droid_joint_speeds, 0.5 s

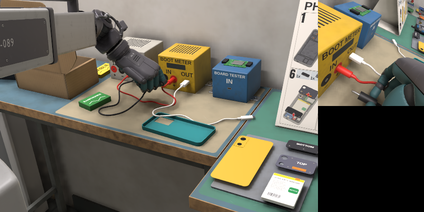R joints -20 76 205 -39 -75 124, 753 126 33, 30 6 -95, 3 -100 -5, 0, tips 17 37 104, 19 58 104, 7 33 70, -8 29 64, -17 31 56. Torso joints 715. Base. Camera -91 -433 505, 75 48 -46, 50 -86 -8

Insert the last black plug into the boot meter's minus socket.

[-0.05, -0.04, 0.089, -0.31, -0.11, 0.12, 1.00, 0.000, 0.000, 0.000, 0.000, 0.000, 0.000, 0.000, 0.000, 0.000, 0.000, 0.000, 0.000, 0.000, 0.000, 0.000, 0.000, 0.000, 0.000, 0.000]
